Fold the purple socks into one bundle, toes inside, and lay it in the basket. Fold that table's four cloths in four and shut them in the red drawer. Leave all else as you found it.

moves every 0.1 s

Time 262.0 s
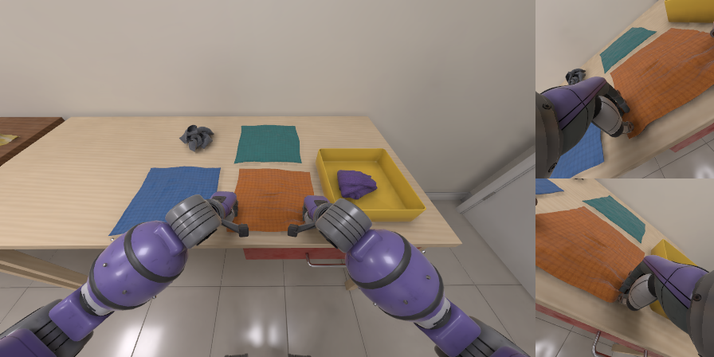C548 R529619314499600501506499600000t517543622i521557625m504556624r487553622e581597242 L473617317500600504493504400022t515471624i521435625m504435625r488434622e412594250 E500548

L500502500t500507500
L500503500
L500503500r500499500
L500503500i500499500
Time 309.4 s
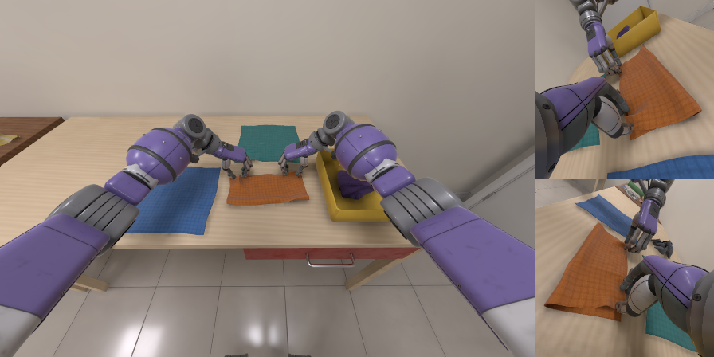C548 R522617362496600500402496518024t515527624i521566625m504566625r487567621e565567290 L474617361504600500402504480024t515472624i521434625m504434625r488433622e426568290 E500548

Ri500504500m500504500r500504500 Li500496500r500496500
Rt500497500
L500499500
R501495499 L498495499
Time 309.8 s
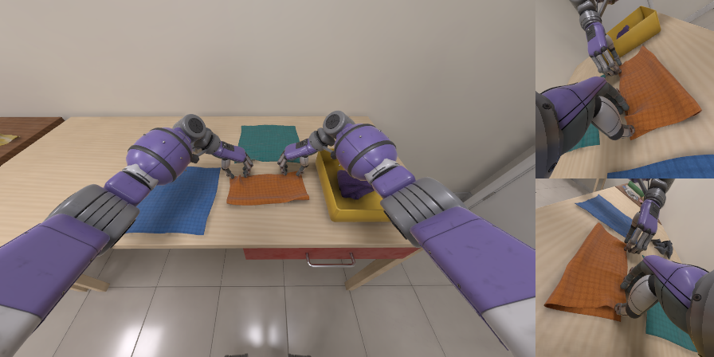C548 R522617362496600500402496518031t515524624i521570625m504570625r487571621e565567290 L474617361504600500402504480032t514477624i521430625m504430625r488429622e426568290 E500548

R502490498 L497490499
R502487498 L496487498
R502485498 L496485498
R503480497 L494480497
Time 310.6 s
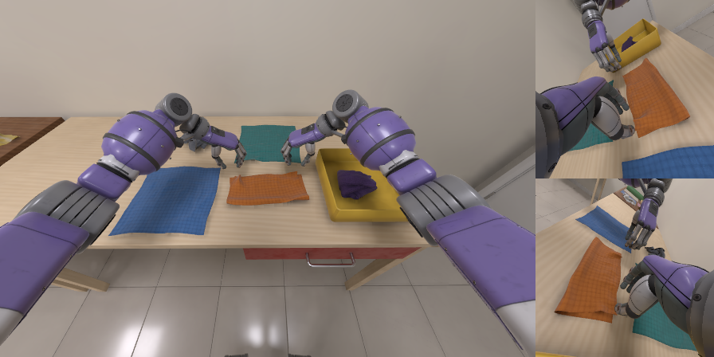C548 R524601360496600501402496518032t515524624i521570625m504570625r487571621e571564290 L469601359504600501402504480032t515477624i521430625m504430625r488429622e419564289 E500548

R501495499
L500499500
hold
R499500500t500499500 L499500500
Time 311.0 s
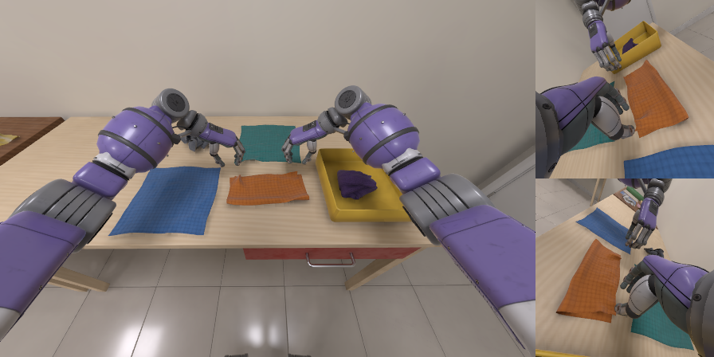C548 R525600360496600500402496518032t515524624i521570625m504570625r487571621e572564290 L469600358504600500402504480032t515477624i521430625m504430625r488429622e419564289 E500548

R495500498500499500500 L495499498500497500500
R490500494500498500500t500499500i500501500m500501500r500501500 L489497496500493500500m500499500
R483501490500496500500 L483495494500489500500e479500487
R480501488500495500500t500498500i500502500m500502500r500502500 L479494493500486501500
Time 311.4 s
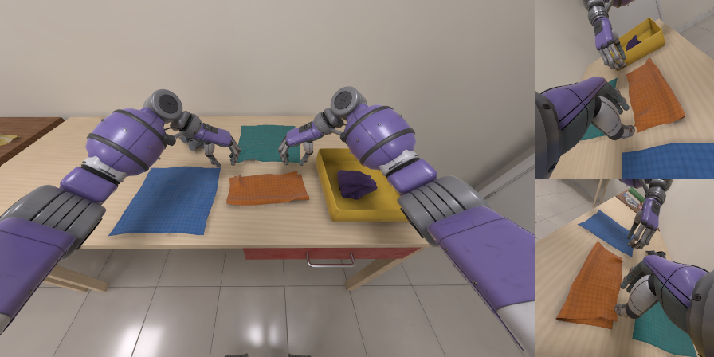C548 R521600358496600500401496515033t515523624i521571625m504571625r487572621e571565289 L465598357504600501404504471032t514477624i521430625m504429625r488429622e413565286 E500548

R479502488500495500500 L477494492499484501500
R480504488500495500500i500502500m500502500 L477495492499484500500i500499500r500499500
R482503489500496500500r500501500 L479494493500484500500
R482503489500495500500t500498500r500501500 L479494492499484501500
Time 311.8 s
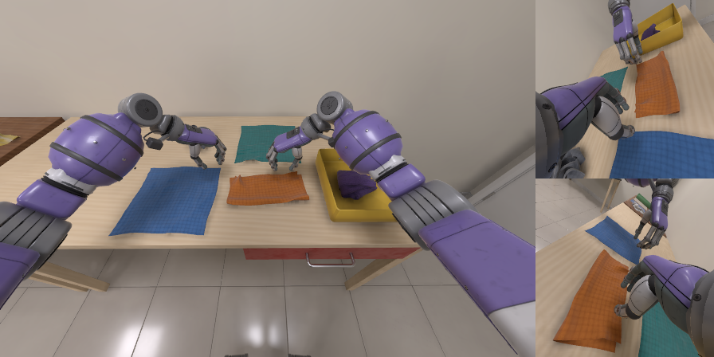C548 R512601353496600500400496508037t515521624i521573625m504573625r487573621e568568289 L455596354502600501414503449033t514477624i521429625m504429625r488429622e403565278 E500548

R484504490500495500500i500501500m500501500r500501500 L480495492499484501500
R485505491500495500500i500502500m500501500r500502500 L480495493500484501500t501501500m500499500
R487506492500495501500i500501500m500501500 L480495493500485501500
R489505493500495501500t500499500i500501500m500501500 L481495493499485500500t500501500
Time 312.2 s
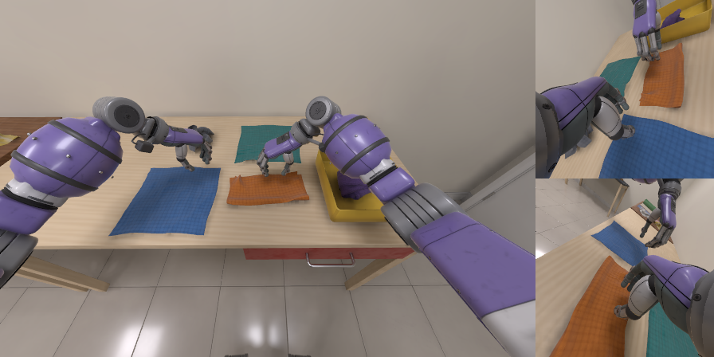C548 R506603349496600500400496502040t515520624i521574625m504574625r487575622e565569289 L447594351501600501426501432034t515477624i521429625m504429625r488428622e396564271 E500548

R491505494500496500500m500501500 L482496493499484500500
R492506495500496500500 L483496493500484501500
R494508496e499501500 L484496492500485501500
R495510496 L485496491500484500500
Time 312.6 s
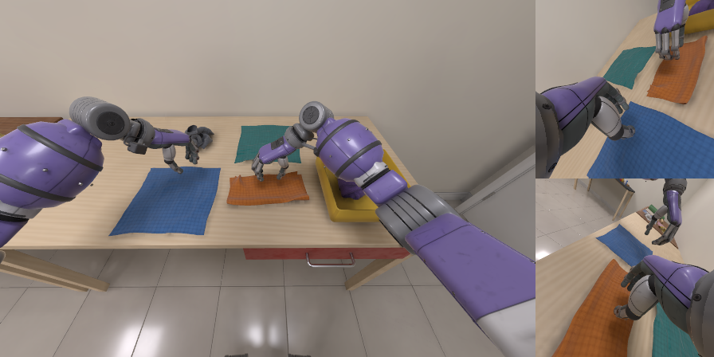C548 R502606346495600500400495495041t514519624i521575625m504575625r487575622e564570289 L439592348500600501446500416034t515478624i521429625m504428625r488428622e391562265 E500548

R496512497 L486497489500484500500
R495513496 L487497487500485500500
R496515497 L488497486499485500500
R497516498 L490498486499485500500
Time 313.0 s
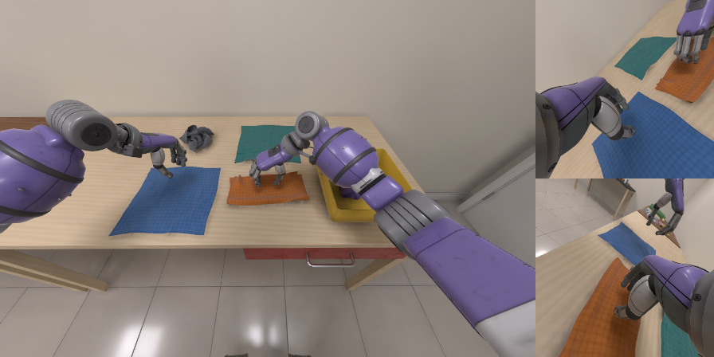C548 R500611345495600500400495496041t514519624i521575625m504575625r487575622e563573287 L433590342500600500467500405034t515478624i521429625m504428625r488428622e386560258 E500548

R499514499 L492498488500487500500
R499510499 L494498492500491500500
R500505500 L497499496500495500500
hold
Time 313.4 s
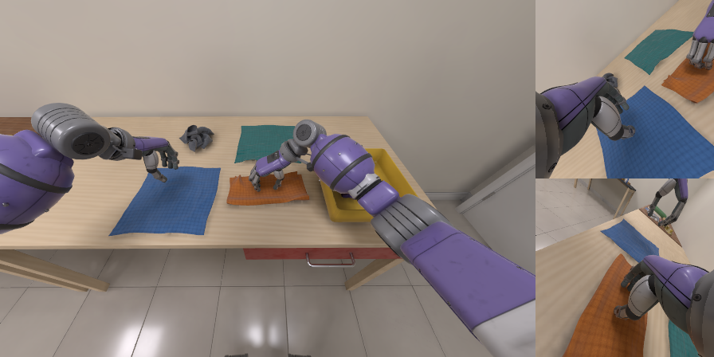C548 R499616345495600500400495496041t514519624i521575625m504575625r487575622e562574287 L430590339500600500481500402034t515478624i521429625m504428625r488428622e384559255 E500548

hold
hold
R500504500500500499500
R500508500
R500506500
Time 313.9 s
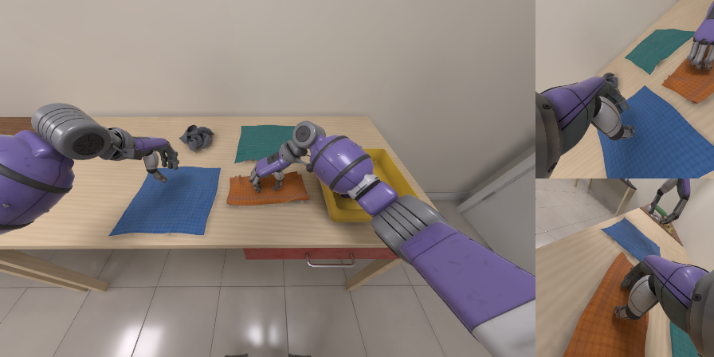C548 R500618345496600500400496496041t514519624i521575625m504575625r487575622e562574286 L430590339500600501482501402034t515478624i521429625m504428625r488428622e384559255 E500548

hold
hold
R500501500
R500503500
R500504500
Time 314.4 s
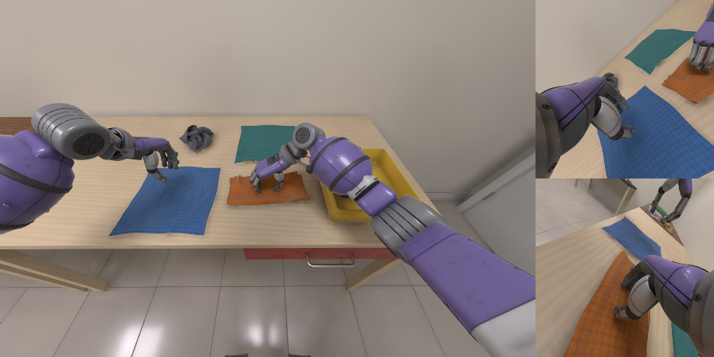C548 R500618345496600500400496496041t514519624i521575625m504575625r487575622e562575286 L430590339500600501482501402034t515478624i521429625m504428625r488428622e384559255 E500548

R500504500
R500504500
R500504500
R500505500
Rt501499501
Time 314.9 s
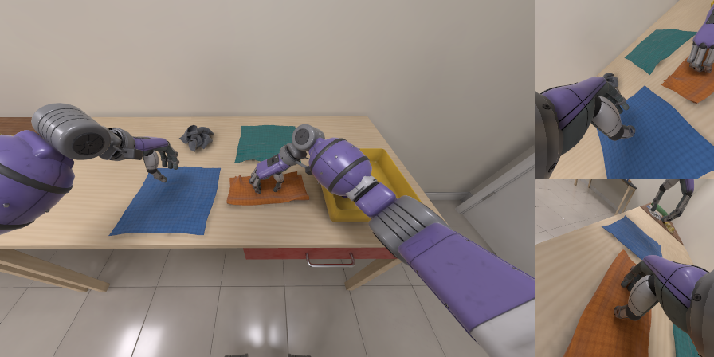C548 R500620345496600500400496496041t515519624i521575625m504575625r487575622e561575286 L430590339500600501482501402034t515478624i521429625m504428625r488428622e384559255 E500548

hold
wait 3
Rt500502500i500499500m500499500r500495500
R500504499t500508499i500496500m500498500r500494500
Rt500503500i500499500m500499500r500497500
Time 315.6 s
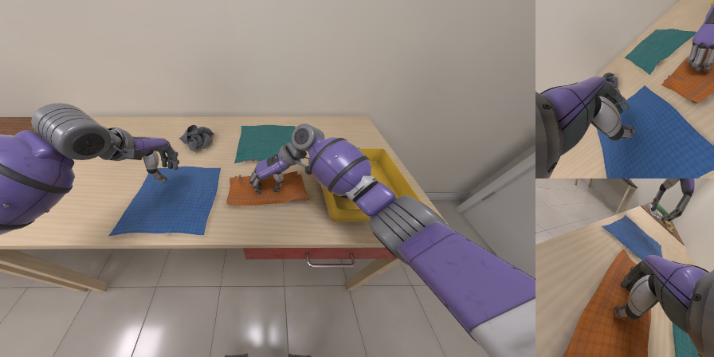C548 R500619345497600500400497496039t515519624i521573625m504574625r487571622e561575287 L430590339500600501482501402034t515478624i521429625m504428625r488428622e384559255 E500548

Rt501509498i500496499m500498499r500497500
Rt500499500i499500500m500499500r501500500
Rt501504500i500497500m500499500r500497500
Rt500499501i500499501m500499501r500501500
Rt500502500i500499500m500499500r500498500
Rt501509498i500495499m500497499r500497500
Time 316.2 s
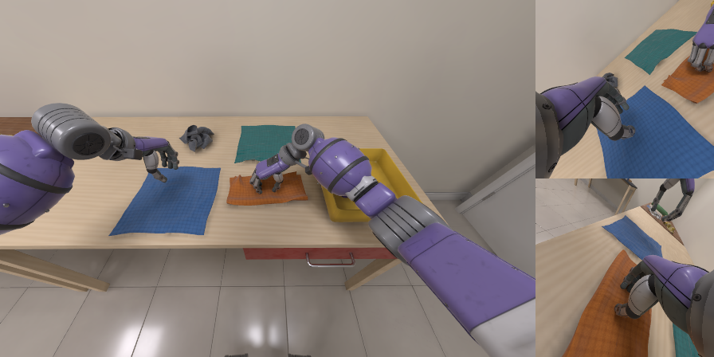C548 R500620345496600500400496496033t515523624i521570626m504572625r488569622e561575286 L430590339500600501482501402034t515478624i521429625m504428625r488428622e384559255 E500548

Rt500501500i500498500m500499500r500499500
R500504500t501505500i500497500m500499500r500498500
Rt500499501i500501500m500497500r500501500
Rt500503500i500497500m500498500r500497500
Rt501510498i500494498m500497499r500497500
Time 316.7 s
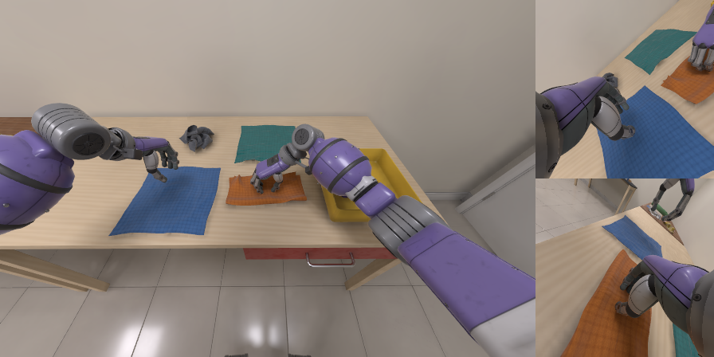C548 R500620345496600500400496496026t515527624i521567625m504569625r488567622e561575286 L430590339500600501482501402034t515478624i521429625m504428625r488428622e384559255 E500548

Rt501511498i500493499
Rt500500501i500501501m500497501r500501500
Rt500499501i500501501m500500501r500498500
R500504499t500505499i500496499m500497500r500496500
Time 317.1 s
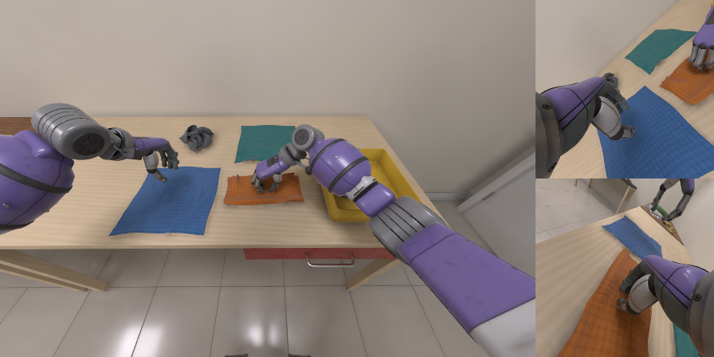C548 R500620345496600500400496496016t516533623i521563625m504566625r488564622e561575286 L430590339500600501482501402034t515478624i521429625m504428625r488428622e384559255 E500548

Rt501512496i500491497m500495498r500495500
hold
Rt501508498r500498500
Rm500498500
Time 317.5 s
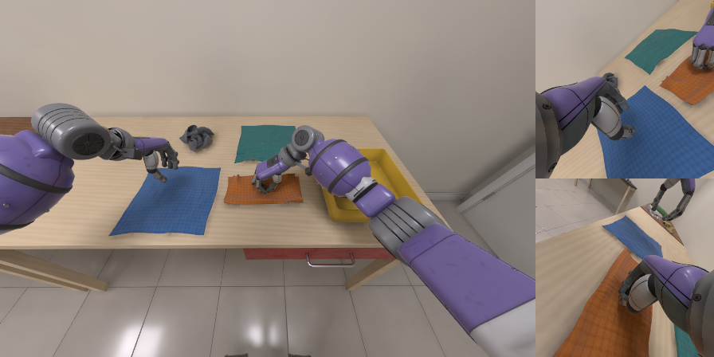C548 R499620345496600500400496496000t517543620i521555622m504562623r488559622e561575286 L430590339500600501482501402034t515478624i521429625m504428625r488428622e384559255 E500548

R501503500i500498500m500498500r500499500
Rt499490504i500506503m500502502r500502500
Ri500505503m500499502
R501504500t499493503i500506502m500503502r500499500
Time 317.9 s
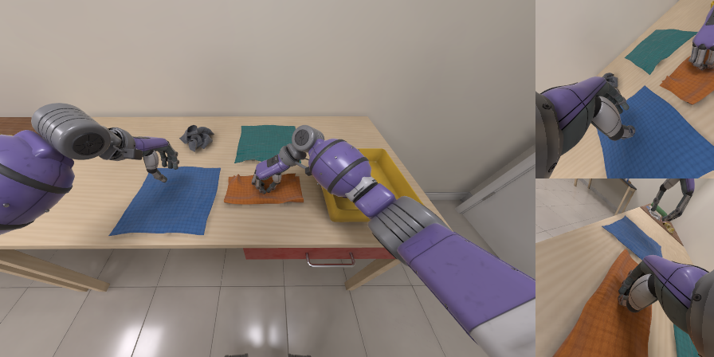C548 R499620345495600500400495496003t516541622i521556624m504561625r488561622e561575286 L430590339500600501482501402034t515478624i521429625m504428625r488428622e384559255 E500548

Rt499501500i500500501m501500500r500497500
Rt500507498i500497499m500498499
Rt500509497i500495498r500498500
Rt501509497i500495498m500497499
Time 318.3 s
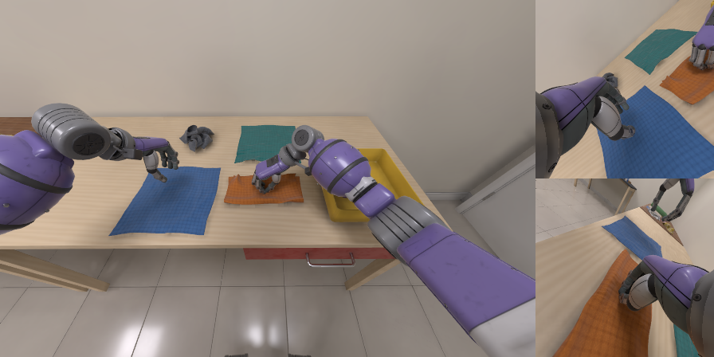C548 R499620345495600500400495496000t516545621i521555623m504560624r488557622e561575286 L430590339500600501482501402034t515478624i521429625m504428625r488428622e384559255 E500548

Rr500499500
Rt501506498i499495499
R502505499m500499500r500499500
Rm500499500
Rt501507497i500494498m500499500r500499500
R502505500m500499500r500499500
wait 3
R500500500500500500500t500492504i500502502m500501502r500498500
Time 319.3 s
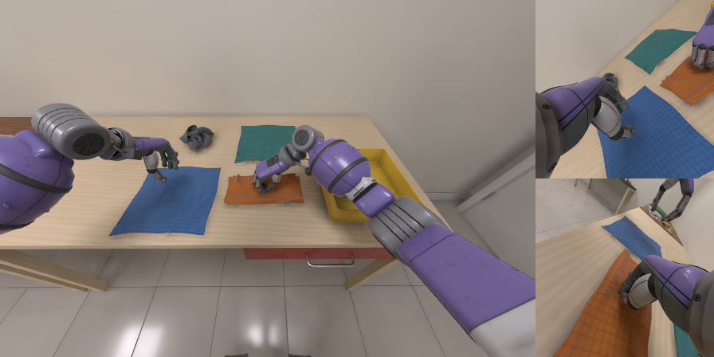C548 R499620345495600500400495496000t515546621i521555624m504557623r488555622e561575286 L430590339500600501482501402034t515478624i521429625m504428625r488428622e384559255 E500548

Rt500495504i500499502m500499502r500495500
Rt500497503i500498501m500498501r500495500
Rt500502501i500495500m500495500r500495500
Rt500503500i500494499m500495500r500496500
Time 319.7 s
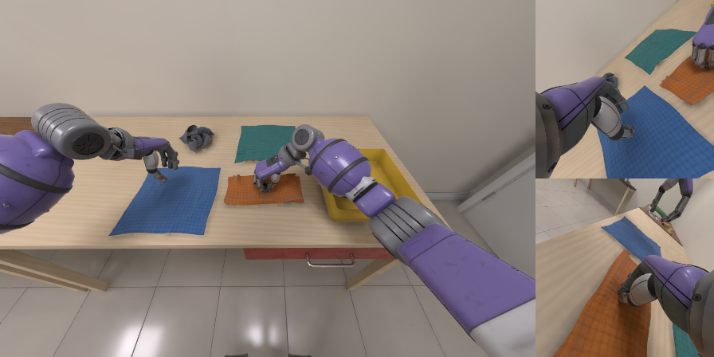C548 R499620345495600500400495496000t515543624i521554626m504555625r488549622e561575286 L430590339500600501482501402034t515478624i521429625m504428625r488428622e384559255 E500548

Rt500501500i500496499m500499500r500501500
R501501500t500491500i500508500m500504500r500506499
R500499500500501499500t500494500i500504500m500499500r500505500
R500497500500502499500t500489499i500506498m500503500r500508500
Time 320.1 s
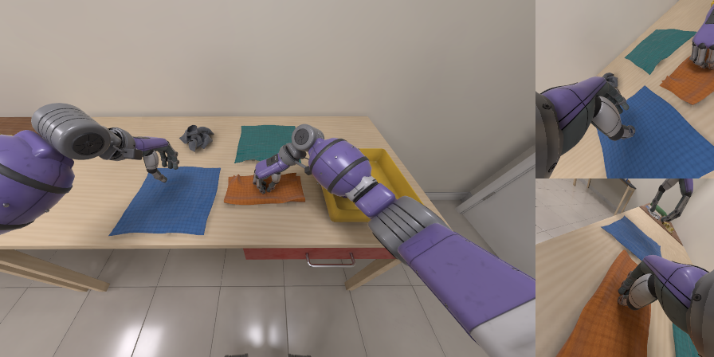C548 R499619345496600500400496496002t515539624i521557626m504555625r488553621e561575286 L430590339500600501482501402034t515478624i521429625m504428625r488428622e384559255 E500548

R499495500500502499500t500494500i500500499m500501500r500504500
R499495500500501499500t500494500i500504500m500507500r500508500
R498496500500501499500t500499500i500502500m500504500r500504500
R498498500500502499500t500495500i500507500m500508500r500508500
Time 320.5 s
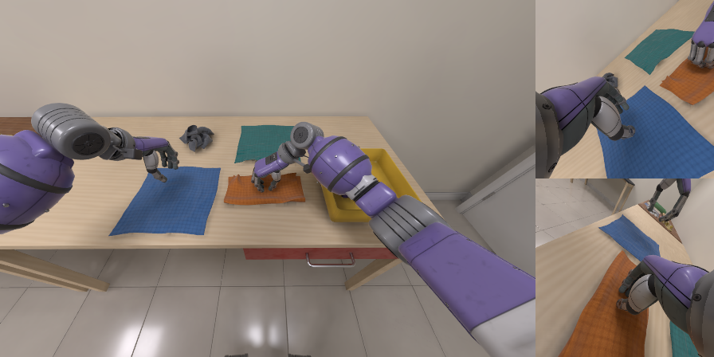C548 R499617345497600500400497499013t515532624i521560625m504560625r488561621e561575286 L430590339500600501482501402034t515478624i521429625m504428625r488428622e384559255 E500548

R498498500t500499500i500502500m500502500r500502500
R499499499500501499500t500495500i500506500m500506500r500506500
R498500499t500498500i500503500m500503500r500502500
R497500499t500494500i500506500m500507500r500506500
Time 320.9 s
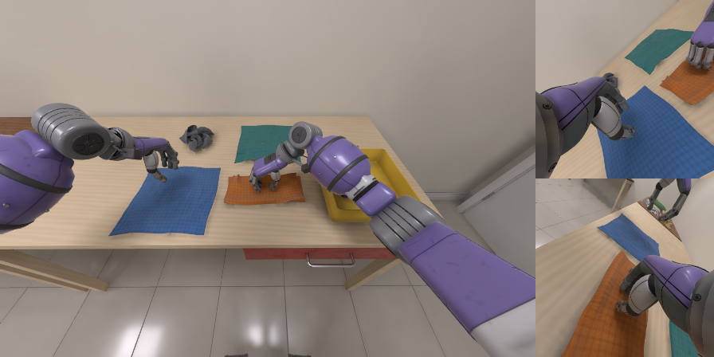C548 R498617345499600500400499500023t515528624i521566625m504566625r487566621e561575286 L430590339500600501482501402034t515478624i521429625m504428625r488428622e384559255 E500548

R496500500t500497500i500503500m500503500r500503500
R497500500t500494500i500505500m500505500r500506500
Rt500490500i500509500m500509500r500510500
hold
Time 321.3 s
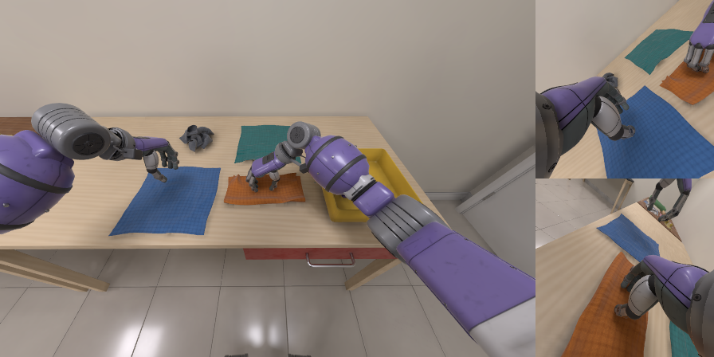C548 R497617345498600500400498500041t515519624i521575625m504575625r487576621e561575287 L430590339500600501482501402034t515478624i521429625m504428625r488428622e384559255 E500548

hold
R500501500i500502500
hold
R500501500
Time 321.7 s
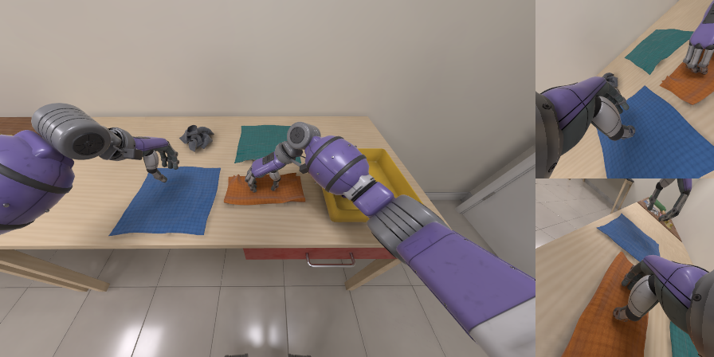C548 R497617345498600500400498500047t515516624i521578625m504578625r487579621e561575287 L430590339500600501482501402034t515478624i521429625m504428625r488428622e384559255 E500548

R500502500
R500503500
R500504500
hold
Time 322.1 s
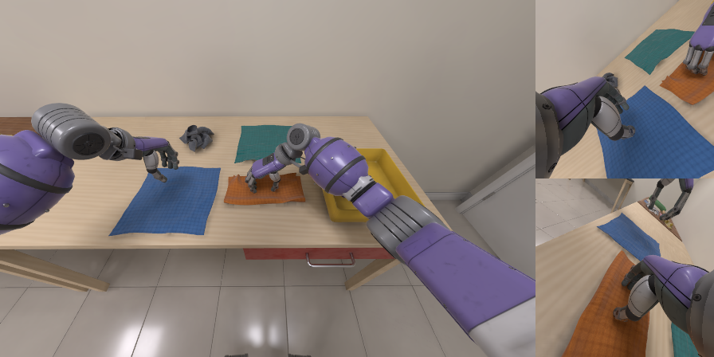C548 R497618345498600500400498500047t515516624i521578625m504578625r487579621e560575286 L430590339500600501482501402034t515478624i521429625m504428625r488428622e384559255 E500548

hold
hold
R500501500
R500503500
R500504500
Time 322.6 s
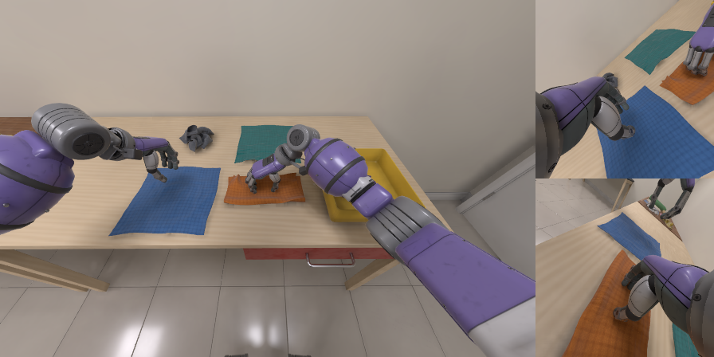C548 R497619345498600500400498500047t515516624i521578625m504578625r487579621e560575286 L430590339500600501482501402034t515478624i521429625m504428625r488428622e384559255 E500548

R500505500
R500505500
R500506499
hold
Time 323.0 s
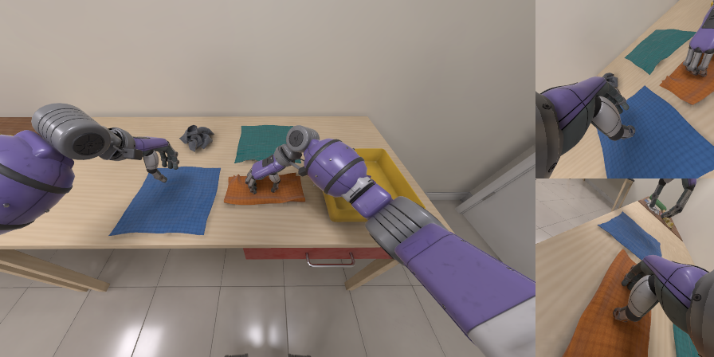C548 R497620345499600501400499500048t514515624i521578625m504578625r487579621e560575286 L430590339500600501482501402034t515478624i521429625m504428625r488428622e384559255 E500548

Rt501500501
R501506500
Rm500501500
hold
R501505499
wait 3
R501505500499500500500
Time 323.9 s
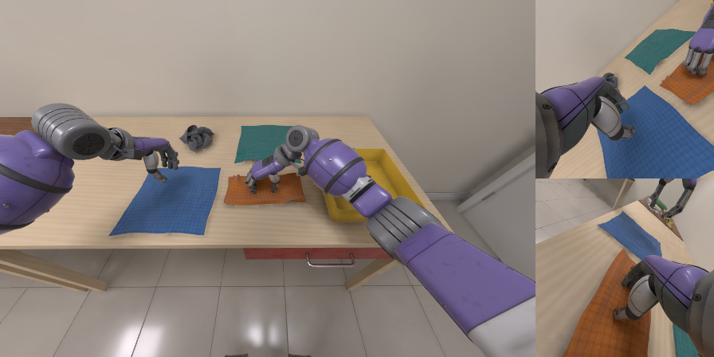C548 R497620345499600501400499500048t515515625i521578625m504579625r487579621e560575286 L430590339500600501482501402034t515478624i521429625m504428625r488428622e384559255 E500548

R500506500499500499500
R500505500500500498500
R500505499500500498500t501500500
hold
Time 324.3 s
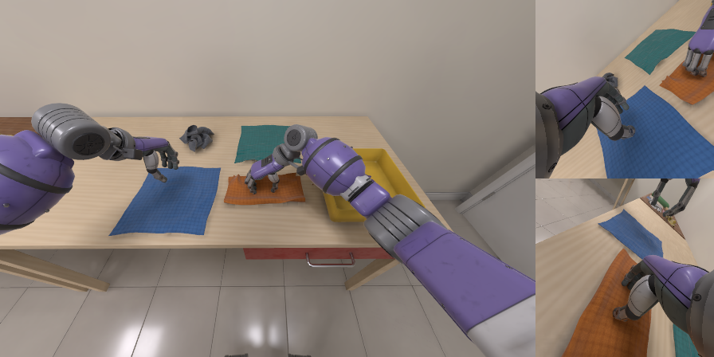C548 R497620345502600501400502500048t515515625i521578625m504578625r487579621e559575287 L430590339500600501482501402034t515478624i521429625m504428625r488428622e384559255 E500548

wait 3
Ri500501501m500501501
hold
R501506500
hold
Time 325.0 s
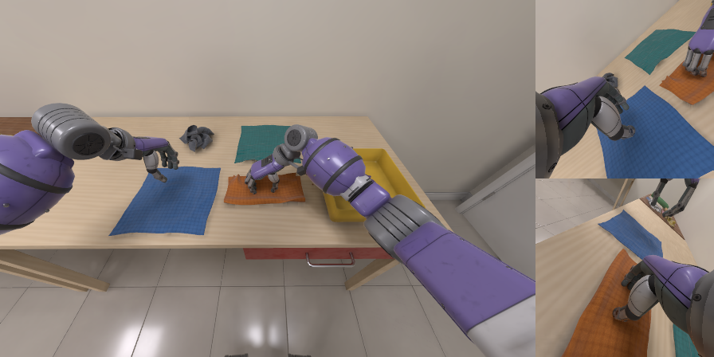C548 R496620345501600501400501500048t515515625i521578626m504578625r487579621e559575287 L430590339500600501482501402034t515478624i521429625m504428625r488428622e384559255 E500548

Rt501500499m499501501
Ri499502500
hold
R501505500
R501505500499500499500t499500501m500502501
R501505500499500500500
Ri500503500
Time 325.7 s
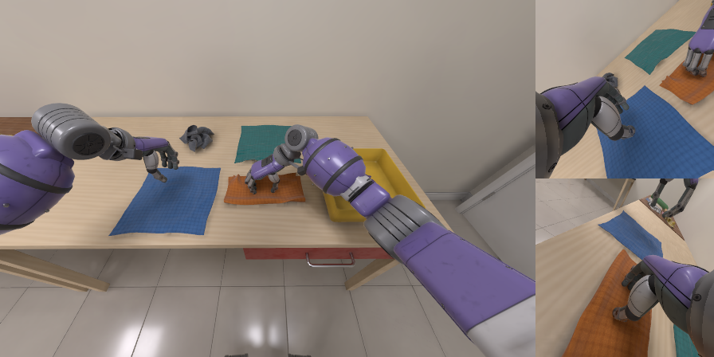C548 R496620345500600500400500500048t516515624i520578625m504578625r487579621e559575287 L430590339500600501482501402034t515478624i521429625m504428625r488428622e384559255 E500548

hold
R501506500i501501500
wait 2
Rm501502501
Ri500499501
Rt498499500m500503501
Ri500499500
Rt499502499i500496499m500499500r500497500
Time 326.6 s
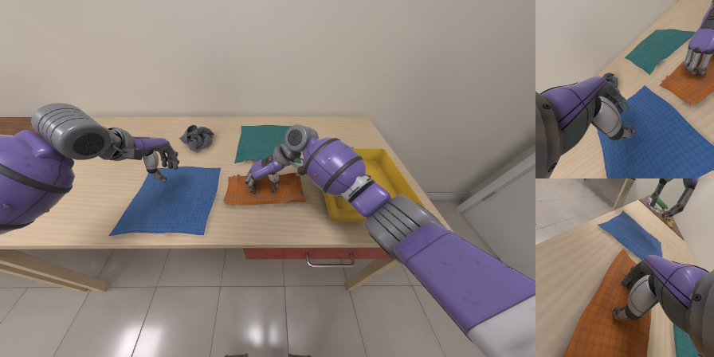C548 R496620345500600500400500500048t515515625i521579626m504578625r487579621e559575287 L430590339500600501482501402034t515478624i521429625m504428625r488428622e384559255 E500548

R501505500t500506499i500495499m500498499r500493500
Rt500513498i500492499m500496499
R501505500t501518497i500490498m500495499
R501505499t501515498i500490499m500495500r500498500
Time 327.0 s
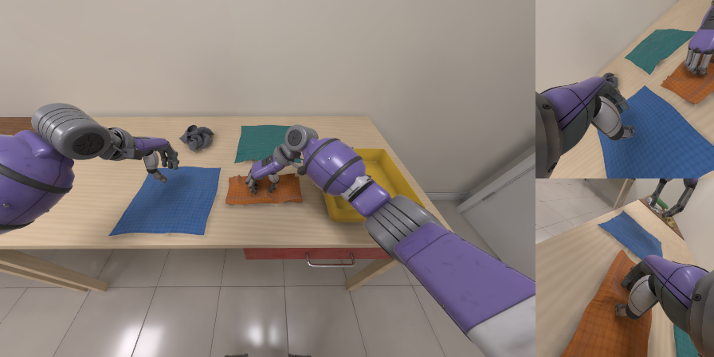C548 R497620345500600500400500500032t515526623i521573625m504574624r487572621e559575287 L430590339500600501482501402034t515478624i521429625m504428625r488428622e384559255 E500548

R501505499t501510498i500492499m500495500r500497500
Rt500506499i500493499m500495500r500495500
R502505500i500494500m500496500r500495500
R502505500t500504500i500494500m500496500r500495500
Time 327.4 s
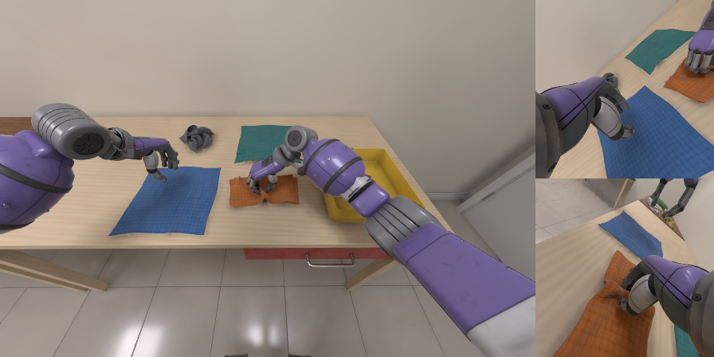C548 R496620345500600500400500500015t516536621i521565624m504567624r487567621e559575287 L430590339500600501482501402034t515478624i521429625m504428625r488428622e384559255 E500548

Rr500496500
R502506500t500505499i500494499m500496500r500496500
Rr500497500
Rt501507498i499493499m500496500r500497500
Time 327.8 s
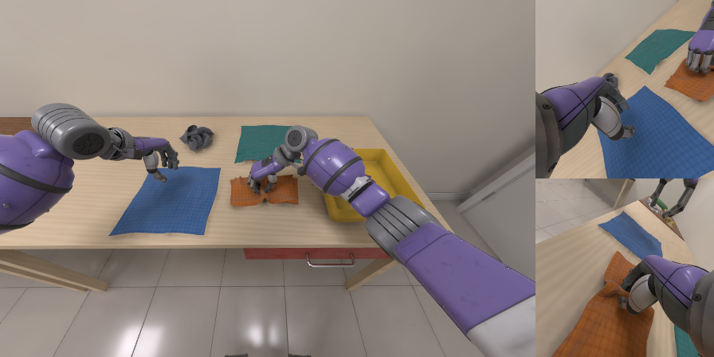C548 R496620345499600500400499500011t515537622i521563624m504564624r487563621e559575287 L430590339500600501482501402034t515478624i521429625m504428625r488428622e384559255 E500548

hold
Rt501508498i499493499m500497500r500498500
Ri500493498r500498500
Rt501507498i500493498m500498500r500498500
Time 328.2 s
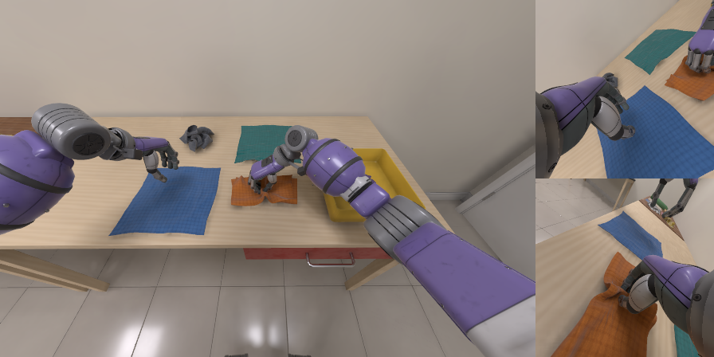C548 R496620345499600500400499500006t515540621i521561624m504561624r487560622e559575287 L430590339500600501482501402034t515478624i521429625m504428625r488428622e384559255 E500548

R502505500i500492498m500497500r500498500
Rt501507498r500498500
Rr500498500
R502506500t501508498i500494499r500498500
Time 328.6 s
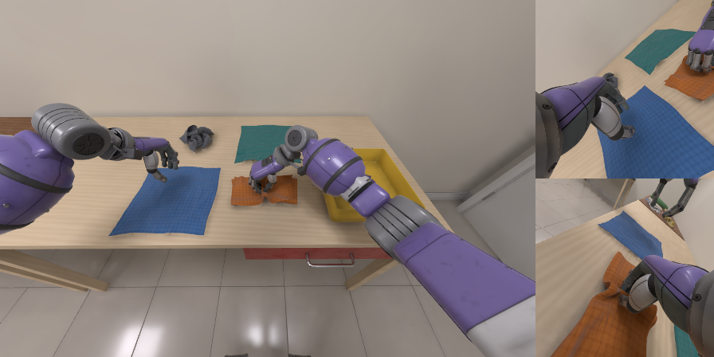C548 R496620345500600500400500500003t515541622i521558624m504559624r487558622e559575287 L430590339500600501482501402034t515478624i521429625m504428625r488428622e384559255 E500548

Rm500498499r500498500
Ri500493498m500497499r500498500
R501506499t501509497r500498500
Ri499492498
Rm500497499
Rr500498499
R502506500m500496499
Rt502510496i500492497
Rr500498500
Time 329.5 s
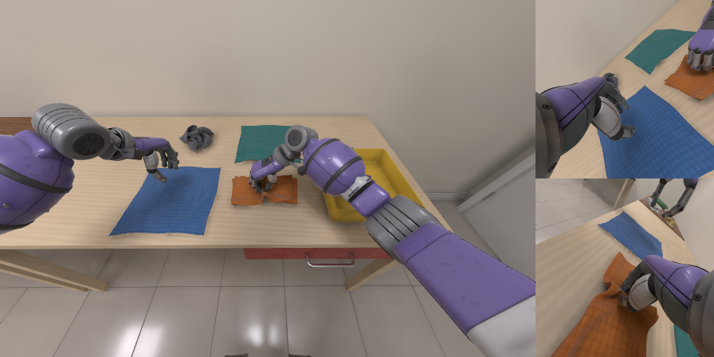C548 R496620345500600500400500500002t515541622i520558625m504558624r487556622e559575287 L430590339500600501482501402034t515478624i521429625m504428625r488428622e384559255 E500548

hold
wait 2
R501501499
R501495499
R500486500t501510497
